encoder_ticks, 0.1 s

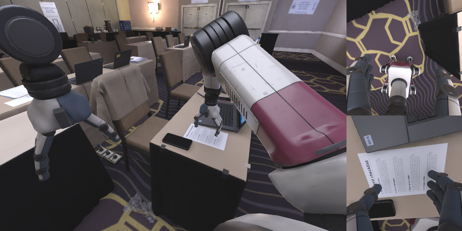R joints 135 12 -40 79 -140 50 -84, 577 -543 55, 0 0 -100, -90 -43 0, 95, tips 0 -57 145, 23 56 147, 0 56 147, -23 56 147. L joints 141 10 74 90 124 82 -17, 531 -22 269, 0 0 -100, 0 -100 0, 126, tips 0 76 145, 23 -74 147, 0 -74 147, -23 -74 147. Torso joints 124. Camera 218 -53 520, 67 -50 -55, -60 -80 0
3582,2188,1596,2952,451,2614,1091,95,0,-57,145,23,56,147,0,56,147,-23,56,147,3652,2165,2894,3076,3453,2986,1856,126,0,76,145,23,-74,147,0,-74,147,-23,-74,147,124

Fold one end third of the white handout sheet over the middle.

3569,2196,1609,2950,455,2591,1073,97,0,-58,144,23,57,147,0,57,147,-23,57,147,3654,2167,2895,3078,3454,2987,1857,126,0,76,145,23,-74,147,0,-74,147,-23,-74,147,123
